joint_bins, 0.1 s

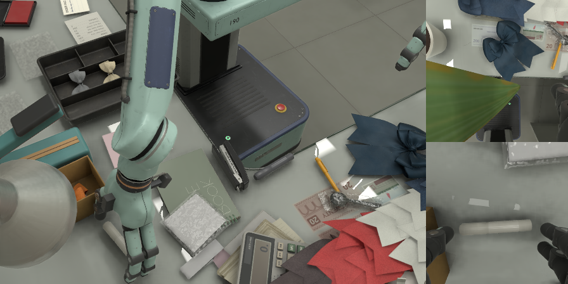R joints 27 42 -22 79 -33 42 -35, 540 -734 30, 3 -31 -95, 100 -1 3, 127, tips 0 -76 177, 15 74 178, -15 74 178. L joints -37 48 -14 65 -35 92 92, 636 -37 264, 0 0 -100, 0 -100 0, 152, tips 0 92 177, 15 -91 178, -15 -91 178. Torso joints 449. Camera 907 -821 838, -45 38 -81, 59 81 5

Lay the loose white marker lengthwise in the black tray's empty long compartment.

128 129 128 127 128 128 127 213 128 128 128 128 128 128 128 128 128 128 128 128 128 128 128 128 255 128 128 128 128 128 128 128 128 128 128
